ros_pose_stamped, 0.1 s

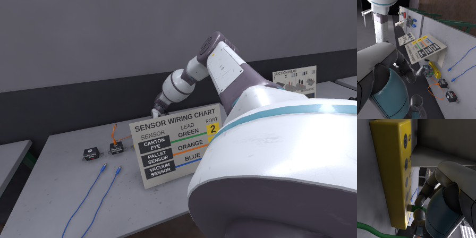R 583 -468 56, 48 72 -50, -81 58 8, 0, tips 22 44 132, 27 71 137, 9 56 79. L 664 148 371, 42 -64 -64, 80 60 -6, 15, tips 24 -33 133, 26 -83 135, 9 -54 93. Base. Head -61 39. Camera 130 -74 648, 38 -68 -63, -87 -48 0
right_pose: {position: {x: 0.5832, y: -0.4683, z: 0.0561}, orientation: {x: -0.376, y: 0.780, z: 0.257, w: 0.429}}
right_gripper: {position: 0.0000}
right_thumb: {thumb_x: 0.0218, thumb_y: 0.0444, thumb_z: 0.1324}
right_index: {index_x: 0.0269, index_y: 0.0708, index_z: 0.1365}
right_middle: {middle_x: 0.0089, middle_y: 0.0559, middle_z: 0.0786}
left_pose: {position: {x: 0.6641, y: 0.1484, z: 0.3712}, orientation: {x: 0.395, y: 0.816, z: -0.215, w: 0.363}}
left_gripper: {position: 0.0150}
left_thumb: {thumb_x: 0.0240, thumb_y: -0.0334, thumb_z: 0.1330}
left_index: {index_x: 0.0256, index_y: -0.0832, index_z: 0.1351}
left_middle: {middle_x: 0.0087, middle_y: -0.0544, middle_z: 0.0926}
base: {forward: 0.0000, left: 0.0000, turn_left: 0.000}
head: {pan: -1.065, tilt: 0.684}

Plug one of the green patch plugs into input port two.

right_pose: {position: {x: 0.5822, y: -0.4687, z: 0.0476}, orientation: {x: -0.375, y: 0.781, z: 0.258, w: 0.427}}
right_thumb: {thumb_x: 0.0269, thumb_y: 0.0643, thumb_z: 0.1214}
right_index: {index_x: 0.0317, index_y: 0.0504, index_z: 0.1231}
right_middle: {middle_x: 0.0088, middle_y: 0.0554, middle_z: 0.0787}
left_pose: {position: {x: 0.6652, y: 0.1482, z: 0.3714}, orientation: {x: 0.395, y: 0.816, z: -0.215, w: 0.363}}
left_gripper: {position: 0.0152}
left_thumb: {thumb_x: 0.0242, thumb_y: -0.0327, thumb_z: 0.1331}
left_index: {index_x: 0.0256, index_y: -0.0827, index_z: 0.1353}
left_middle: {middle_x: 0.0087, middle_y: -0.0545, middle_z: 0.0926}
base: {forward: 0.0001, left: -0.0001, turn_left: 0.000}
